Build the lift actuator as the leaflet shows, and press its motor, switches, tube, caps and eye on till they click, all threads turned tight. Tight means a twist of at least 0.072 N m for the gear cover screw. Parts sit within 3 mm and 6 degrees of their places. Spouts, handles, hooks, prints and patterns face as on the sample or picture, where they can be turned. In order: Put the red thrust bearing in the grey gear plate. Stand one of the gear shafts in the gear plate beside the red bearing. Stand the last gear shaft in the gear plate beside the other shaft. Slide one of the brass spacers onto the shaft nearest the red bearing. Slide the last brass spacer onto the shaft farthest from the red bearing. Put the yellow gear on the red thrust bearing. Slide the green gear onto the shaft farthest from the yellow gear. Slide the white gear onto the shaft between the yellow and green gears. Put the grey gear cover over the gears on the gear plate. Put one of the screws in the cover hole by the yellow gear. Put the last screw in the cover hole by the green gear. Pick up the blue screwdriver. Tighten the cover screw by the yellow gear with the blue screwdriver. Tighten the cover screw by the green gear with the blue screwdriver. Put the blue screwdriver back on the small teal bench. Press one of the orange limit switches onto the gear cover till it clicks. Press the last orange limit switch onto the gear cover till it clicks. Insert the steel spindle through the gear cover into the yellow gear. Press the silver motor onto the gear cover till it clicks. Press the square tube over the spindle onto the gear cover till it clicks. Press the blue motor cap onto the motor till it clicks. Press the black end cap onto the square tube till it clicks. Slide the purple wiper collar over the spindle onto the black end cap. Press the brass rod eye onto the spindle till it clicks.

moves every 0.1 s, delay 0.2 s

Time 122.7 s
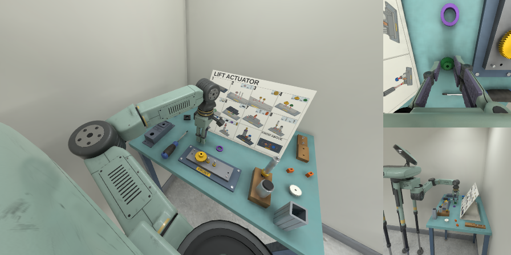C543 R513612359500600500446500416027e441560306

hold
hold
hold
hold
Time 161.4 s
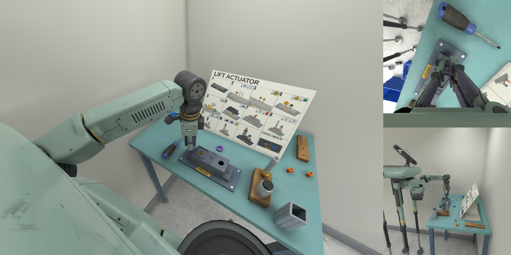C543 R498598335500600500506500600007e427552280

hold
hold
hold
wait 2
R500501500
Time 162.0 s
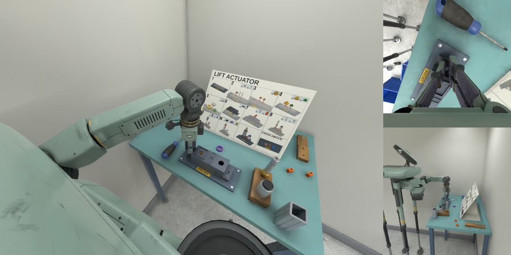C543 R498603335500600500506500600007e427554280

R500502501
R500504501
R500504501
R500505500
R500505500
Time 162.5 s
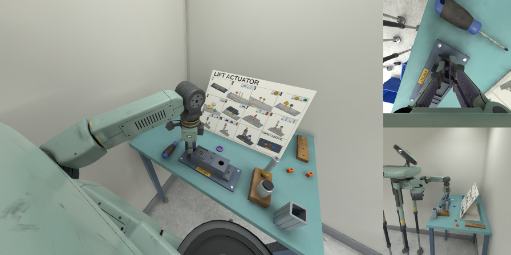C543 R498604335500600500506500600007e427555281

R499505500
R499505500
R500504499
hold
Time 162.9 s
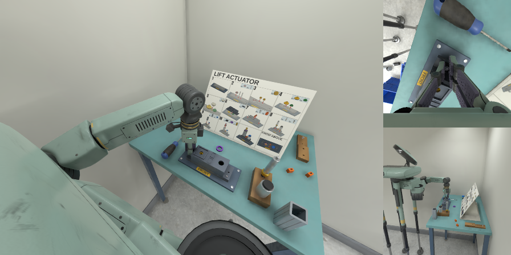C543 R498606336500600500506500600007e426556281

R500499501
hold
hold
hold
hold
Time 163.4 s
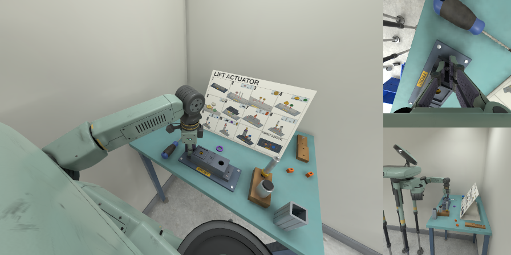C543 R498607335500600501507499600007e426556280

R500500500
R500500500500500500510
hold
hold
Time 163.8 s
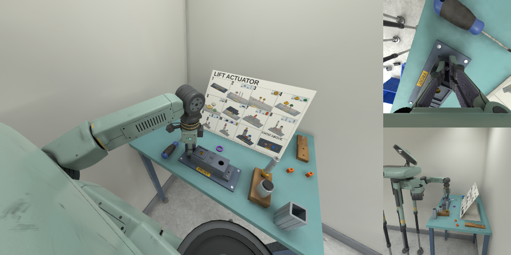C543 R498607335500600500506500600008e426556281

hold
hold
hold
R499500500
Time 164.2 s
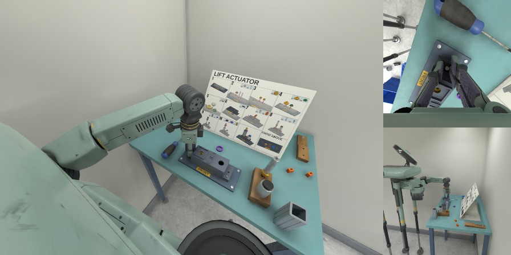C543 R498607335500600500506500600016e426556280

R498500500
hold
hold
hold
R500484501
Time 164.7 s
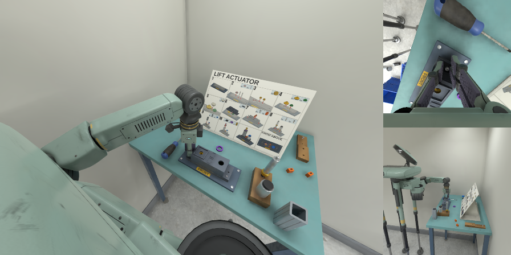C543 R497606335500600500506500600017e426556280

R500465501
R503452500
R507449499500501500500
R518452500500504500500
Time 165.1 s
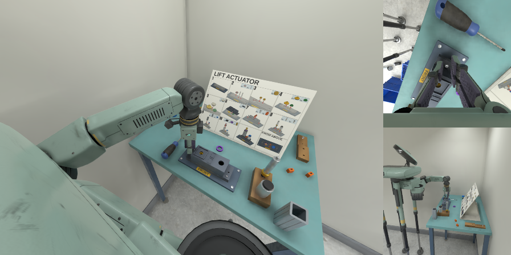C543 R497600336500600500506500600018e427553280

R530460500500507500500
R543472500499510500500e525481531
R552482500499512500500e529490541
R556489500500513500500e532499548
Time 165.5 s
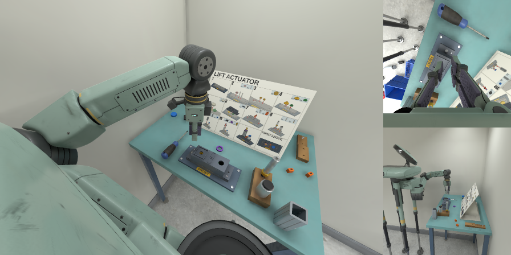C543 R504580335500600501511499599018e433542284

R555491500500512500500e535498544
R556491499500513500500e539492538
R555491499500512500500e541488532
R556490499500512499500
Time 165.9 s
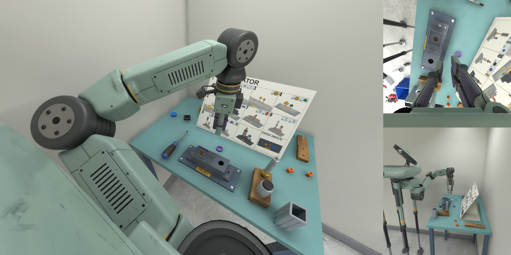C543 R526574335500600500529500596018e447539302

R555490500500512499500
R555490500500513499500
R556490500501513499500
R554491500501512499500
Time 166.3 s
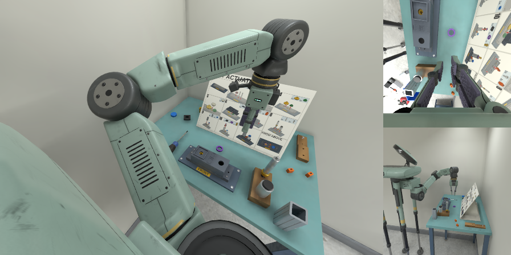C543 R549570335499600500545501589018e465533314

R554491500500512499500e552496516
R555491500500512500500e554499514
R556492501500513500500
R556495504501513499500
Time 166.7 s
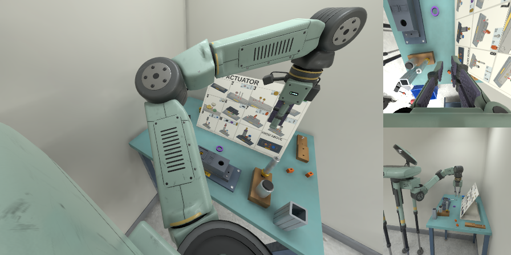C543 R572566334500600500560501580018e486530321

R555499508501513499500
R554504513501514499500
R552509517501514499500
R549515521501513499500
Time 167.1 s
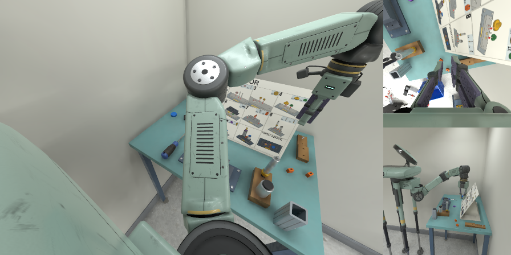C543 R596563336499600499574501567018e511530324

R546519525501513499500
R544523528501513499500
R542526530500513499500
R540529530501513499500
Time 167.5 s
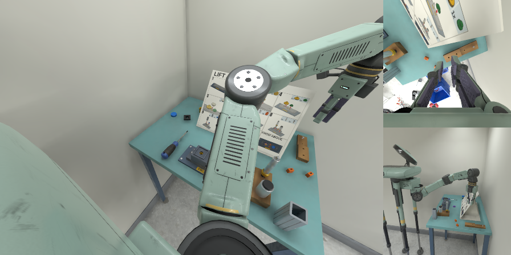C543 R617568343499600499586501551018e533535323

R537533529501512499500
R527540522501509500500
R518547516501505500500
R510545510
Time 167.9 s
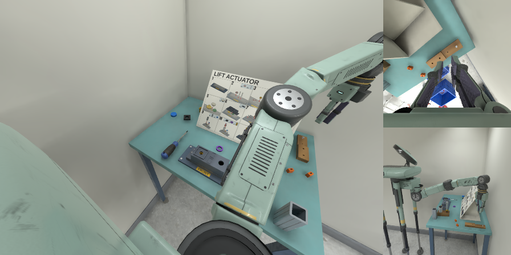C543 R633579354500600499594501535018e556544316

R504535506
R501519503501500499500
hold
hold
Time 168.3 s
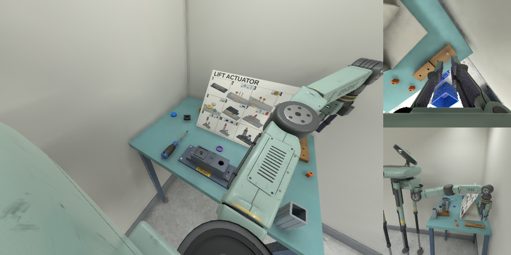C543 R639597358499600499595501530018e562554316

R499500500
hold
R500500500
hold
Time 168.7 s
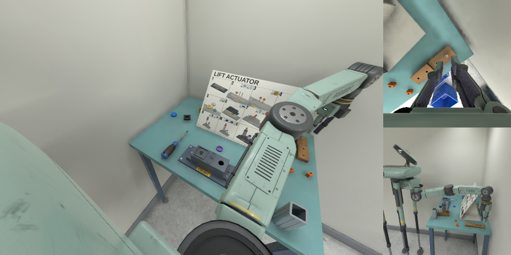C543 R639599359500600500595500530018e560554317

hold
Re501493498
Re501488496
Re501487495
